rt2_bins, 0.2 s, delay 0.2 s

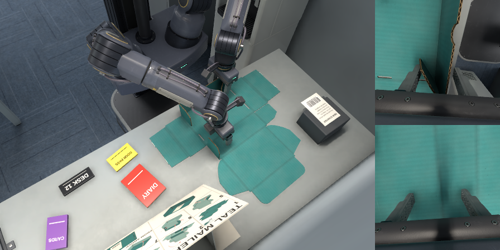R 545 -49 776, 0 21 -98, 100 1 0, 88. L 400 70 794, 0 0 -100, -100 -2 0, 60. Base. Camera 857 -425 1689, -39 29 -88, 59 81 1

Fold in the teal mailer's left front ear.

0 128 128 128 128 128 128 50 128 127 128 128 128 128 209 128 128 128
